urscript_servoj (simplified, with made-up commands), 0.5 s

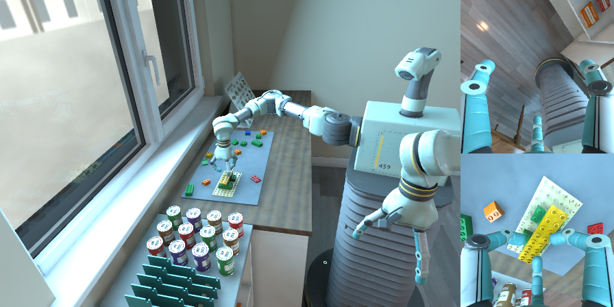R joints 88 125 -96 102 -122 98 26, 96 -679 79, 0 -3 -100, -19 98 -2, 42, tips 0 -28 133, 26 15 133, -26 15 133. L joints 119 6 -99 71 -100 115 -64, 511 -15 319, 0 0 -100, 0 -100 0, 142, tips 0 82 147, 71 -41 147, -71 -41 147. Torso joints 309. Base. Camera 1050 -119 841, -75 -42 -51, -45 89 -7
right: servoj([1.5361, 2.1860, -1.6794, 1.7721, -2.1219, 1.7033, 0.4482])
right: rq_move(179)
right: set_thumb([0.000, -0.028, 0.133])
right: set_index([0.026, 0.015, 0.133])
right: set_middle([-0.026, 0.015, 0.133])
left: servoj([2.0689, 0.1031, -1.7265, 1.2462, -1.7374, 2.0085, -1.1158])
left: rq_move(0)
left: set_thumb([0.000, 0.082, 0.147])
left: set_index([0.071, -0.041, 0.147])
left: set_middle([-0.071, -0.041, 0.147])
set_torso([0.309])
set_base([0.000, 0.000, 0.0000])

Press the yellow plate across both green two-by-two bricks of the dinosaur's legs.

right: servoj([1.5740, 2.1602, -1.7246, 1.6996, -2.1084, 1.6948, 0.4041])
right: rq_move(181)
right: set_thumb([0.000, -0.027, 0.133])
right: set_index([0.025, 0.015, 0.133])
right: set_middle([-0.025, 0.015, 0.133])
left: servoj([2.0656, 0.1047, -1.7225, 1.2490, -1.7426, 2.0103, -1.1140])
set_base([0.000, 0.000, 0.0001])
